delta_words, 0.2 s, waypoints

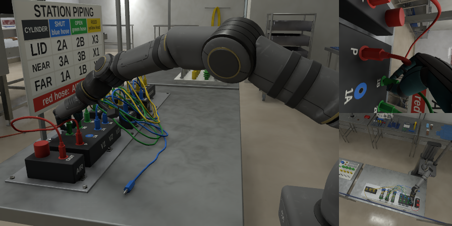R -268 285 743, -21 80 56, -92 3 -39, 1, tips 10 29 104, 13 49 105, 6 38 52. Base. Camera 357, 0 31 95, 100 0 0

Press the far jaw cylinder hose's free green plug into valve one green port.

R right 3 down 16 away 4 tipright 1 close 1t507531484i507469482m500500500 B500500500
